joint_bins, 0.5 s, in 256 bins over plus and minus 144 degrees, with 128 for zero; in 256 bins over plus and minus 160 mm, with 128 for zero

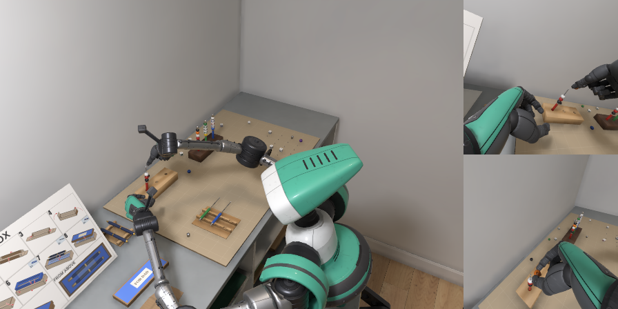R joints 123 13 -77 61 47 -108 126, 720 -115 192, 54 12 -83, 17 -98 -3, 3, tips 16 33 125, 16 58 126, 6 44 68, -10 41 61, -22 40 55. L joints 100 45 -72 94 86 -34 67, 667 15 127, 4 -87 -50, -100 0 -9, 11, tips 15 -28 125, 15 -66 125, 6 -43 74, -10 -41 66, -22 -39 60. Torso joints 123. Base. Camera 10 905 1092, 29 -76 -58, -93 -36 1

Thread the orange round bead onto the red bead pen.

128 128 128 129 128 126 128 0 128 128 128 128 128 128 128 128 128 128 128 128 128 128 128 128 128 128 128 128 128 128 31 128 128 128 128 128 128 128 128 128 128 128 128 128 128 128 128 128 128 128
